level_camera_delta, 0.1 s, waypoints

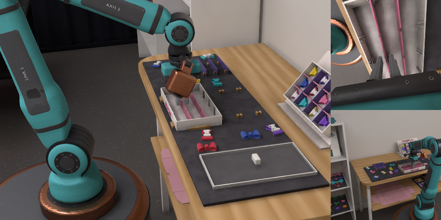R 21 614 1288, 0 100 -1, 98 0 20, 16. Camera 658, -2 45 89, 100 5 0

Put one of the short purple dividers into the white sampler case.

R500485500499500500500
